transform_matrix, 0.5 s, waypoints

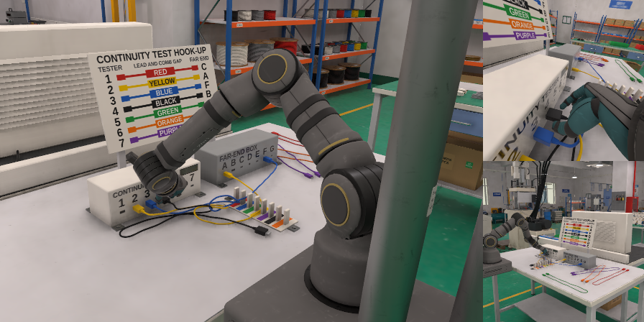R 575 -8 43, 60 -4 -80, -6 -100 1, 14, tips 9 22 103, 12 61 106, 6 37 56. Base. Camera -200 563 525, 63 -69 -37, -73 -68 3
matrix: 0.801 -0.057 0.596 0.575 -0.043 -0.998 -0.039 -0.008 0.597 0.005 -0.802 0.043; gripper: 0.014; thumb: 0.009 0.022 0.103; index: 0.012 0.061 0.106; middle: 0.006 0.037 0.056
base: 0.000 0.000 0.000

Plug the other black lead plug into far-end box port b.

matrix: 0.741 -0.432 0.513 0.527 -0.348 -0.902 -0.257 -0.021 0.574 0.012 -0.819 0.071; gripper: 0.016; thumb: 0.012 0.019 0.104; index: 0.012 0.060 0.106; middle: 0.005 0.036 0.062
